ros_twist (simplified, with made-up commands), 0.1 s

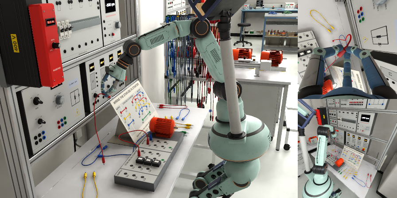R 503 367 388, 46 34 -82, 71 -70 11, 5, tips 0 -21 145, 5 1 146, -5 2 147. Base. Camera -183 1585 881, 33 -87 -36, -94 -34 -3

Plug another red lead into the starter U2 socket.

twist: {linear: {x: 0.000, y: 0.000, z: 0.000}, angular: {x: 0.00, y: 0.00, z: 0.00}}
gripper: {position: 0.011}
thumb: {thumb_x: 0.000, thumb_y: 0.000, thumb_z: 0.000}
index: {index_x: 0.000, index_y: 0.000, index_z: 0.000}
middle: {middle_x: 0.000, middle_y: 0.000, middle_z: 0.000}
cmd_vel: {linear: {x: 0.000, y: 0.000}, angular: {z: 0.00}}
